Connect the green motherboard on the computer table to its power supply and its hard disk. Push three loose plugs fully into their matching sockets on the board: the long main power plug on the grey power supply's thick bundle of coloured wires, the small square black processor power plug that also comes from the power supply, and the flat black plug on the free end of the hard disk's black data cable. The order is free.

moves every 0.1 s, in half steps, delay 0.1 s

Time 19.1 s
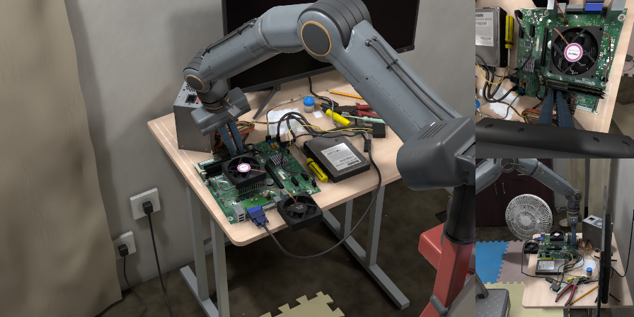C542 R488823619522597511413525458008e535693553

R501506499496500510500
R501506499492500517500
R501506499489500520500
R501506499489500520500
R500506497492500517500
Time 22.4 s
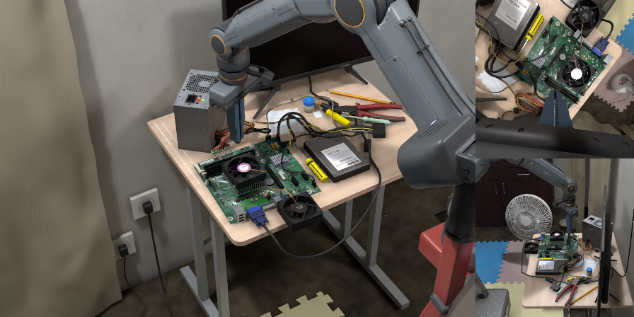C542 R488805611500600500446500416004e549675547

R503500475500464500500
R504500476500464500500
R504502476500466500500
R504502476500466500500
R503502477501464499500
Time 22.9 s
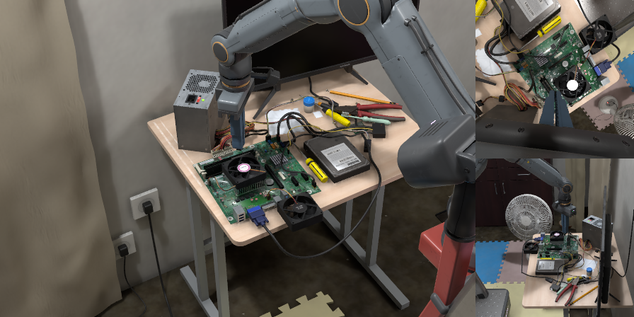C542 R489805605500600500474500403004e549673545

R503502477500464500500
R503502477500466500500
R504502476501466501500
R503502477500464500500
R505504477500464500500
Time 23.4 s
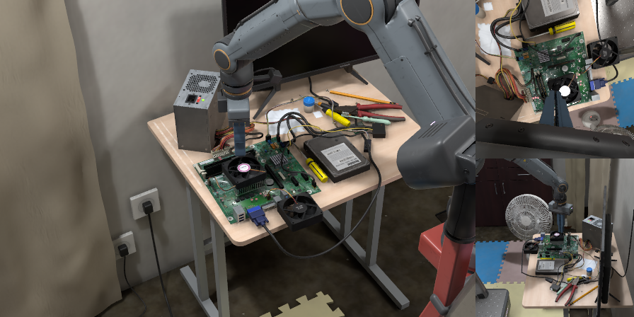C542 R490805599500600500508500400004e550670542

R505508477500466500500
R507512479500468500500
R508516480500472500500
R506514486500482500500
R501514493500492500500
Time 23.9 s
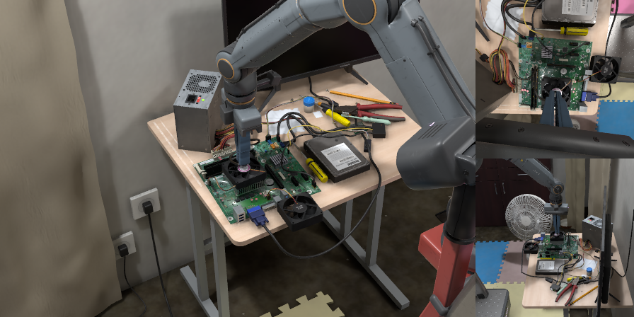C542 R492808593500600500541500409004e551669540

R500510497
R500508497500498500500
hold
hold
R500508497500502500509
